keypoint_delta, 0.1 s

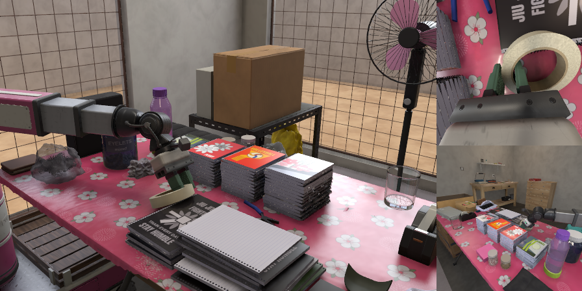R -90 471 956, 43 82 -39, -67 -1 -74, 22. Camera 512, 0 35 94, 100 0 0

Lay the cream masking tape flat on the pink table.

R497490502486499484515499517
